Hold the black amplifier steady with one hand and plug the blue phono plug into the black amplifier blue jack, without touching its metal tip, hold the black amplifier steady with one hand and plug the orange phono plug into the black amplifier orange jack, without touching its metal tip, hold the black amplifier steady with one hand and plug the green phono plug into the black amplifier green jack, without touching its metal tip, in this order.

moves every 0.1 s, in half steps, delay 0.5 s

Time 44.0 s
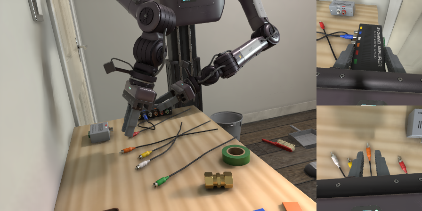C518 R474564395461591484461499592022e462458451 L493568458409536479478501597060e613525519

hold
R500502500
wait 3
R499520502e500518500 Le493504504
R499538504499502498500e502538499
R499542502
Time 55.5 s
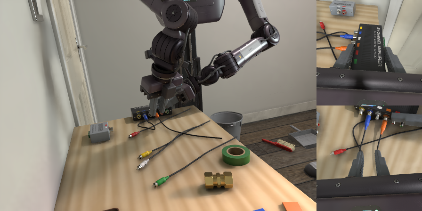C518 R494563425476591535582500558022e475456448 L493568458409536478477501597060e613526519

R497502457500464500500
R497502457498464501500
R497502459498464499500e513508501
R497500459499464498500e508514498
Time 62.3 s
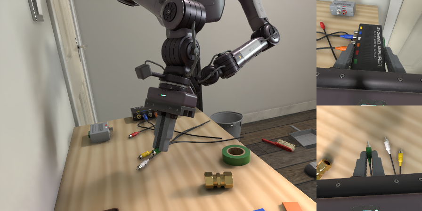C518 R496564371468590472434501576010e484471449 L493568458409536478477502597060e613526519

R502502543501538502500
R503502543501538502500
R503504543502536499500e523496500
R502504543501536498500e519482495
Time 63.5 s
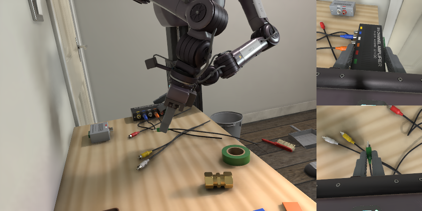C518 R498565398458591505512500599010e491470449 L493568458409536478477502597060e613526519

R505502542502538499500e485496500
R505502540500538500500e479496500
R505502540500538500500e477492500
R507502540499538498500e477480498
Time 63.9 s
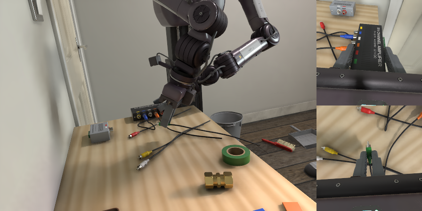C518 R499565408461591518543501590010e491466448 L493568458409536478477502597060e613526519

R507502542499538498500e472480497
R507502542502536499500e471492500
R507502540502536499500e468496503 Le496504501
R504502538500538500500e463492502
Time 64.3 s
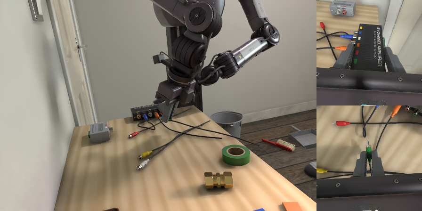C518 R501565417468590528567501574010e486465448 L493568458409536478477502597060e613526519

R506504536499538498500e460494505
R504512538502534499500
R502516537500530500500
R499524535500518500500
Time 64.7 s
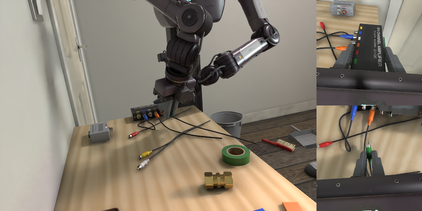C518 R503566427478590536585500552010e480461448 L493568458409536478477502597060e613526519

R497530534
R496524522
R498510507
hold
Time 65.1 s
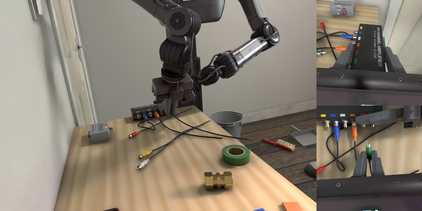C518 R504567435488590541596500527010e471460449 L493568458409536478477502597060e613526519

hold
R501502502
hold
R499502504
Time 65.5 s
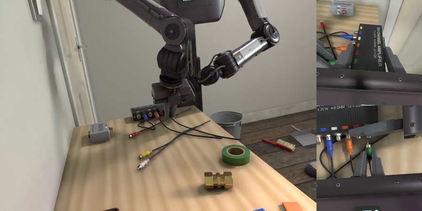C518 R504572441490590541598500522010e466464450 L493568458409536478477502597060e613526519

R498500507
R498500509
R498500507
R496500507
R496502509
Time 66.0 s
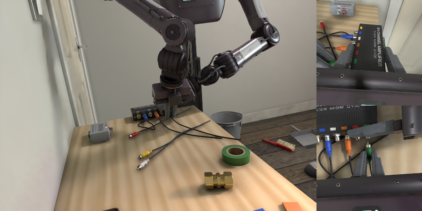C518 R504573441490590541598500522010e466464450 L493568458409536478477502597060e613526519

hold
R499502502
R499502502501500498500
hold
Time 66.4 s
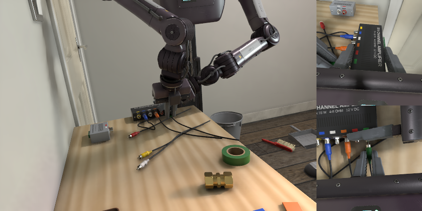C518 R504573443490591541598500522010e465464451 L493568458409536478477502597060e613526519

hold
R498502507
R495502512
R496502516
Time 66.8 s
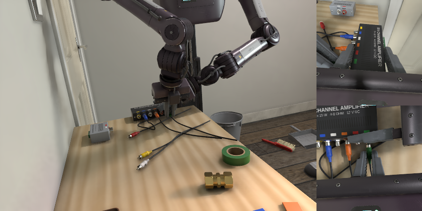C518 R504573444490591541597500522010e464464451 L493568458409536478477502597060e613526519

R495502518
R495502520
R494502524
R493502527
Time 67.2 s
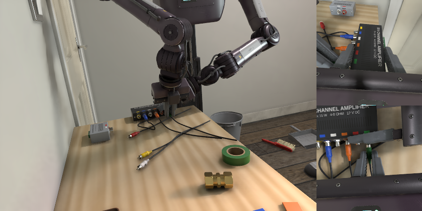C518 R504573444491591541597499522010e463464451 L493568458409536478477502597060e613526519

R492502529
R494502524
R494504524507500502500
hold
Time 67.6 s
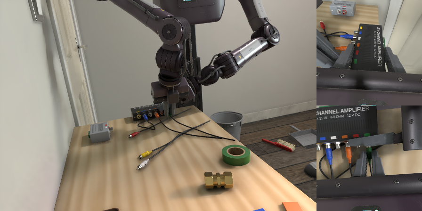C518 R503572445491591540597499522010e461464452 L493568458409536478477502597060e613526519

hold
R495504514
R497502505
R499502498
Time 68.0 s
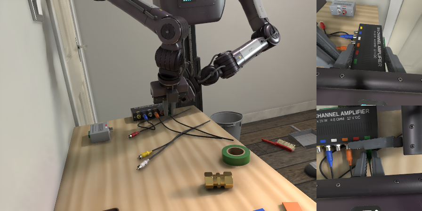C518 R503572446492592539598499522010e459464452 L493568458409536478477502597060e613526519

R500502492 L506538500
R500502492
R500502492
hold
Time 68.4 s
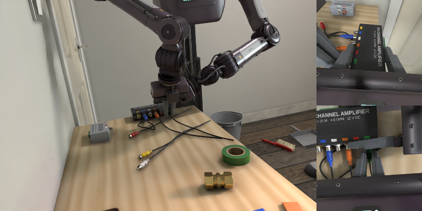C518 R503572446491591540598500522010e460464452 L493568458409536478477502597060e613526519

hold
R500502494 L507520502
R499502496498500499512 L506506500504498493510
L506502500504498493507
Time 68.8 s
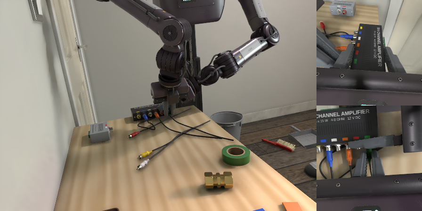C518 R503573446491590542598500522010e463465451 L493568458409536478477502597060e613526519

hold
hold
hold
R501498502 L502500506499498498500
R502496501 L504496505
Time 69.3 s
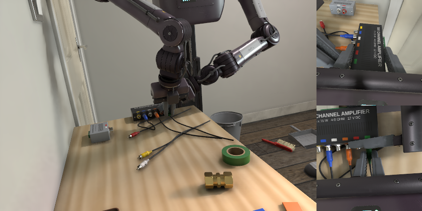C518 R503573446491590543598499522010e463465451 L493569458410537478477501597060e613526519

R504480493 L514482506
R504464484e510476493 L529466508
R499458488501492502503 L551456513
R495460495501484502507 L569448518
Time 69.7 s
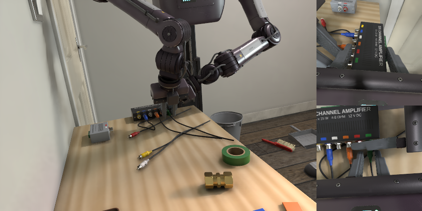C518 R503573445491590542598499522022e462465451 L494569457411540478476500597067e614525519

R492472502500476500500 L583448521
R488484508500468500507 L587450522
R486490510500464500500 L587452522e570466537
R486492510498464501505 L583454523e564464536
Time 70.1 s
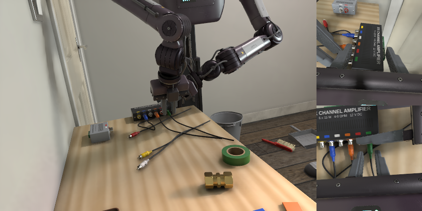C518 R503570443491591542598499522022e462462451 L496566458411540478476500597067e618525520

R485494513498466501500 L567462519
R481496516500466500505 L549472513
R483496513500464500500 L525486508
R483496513500464500505
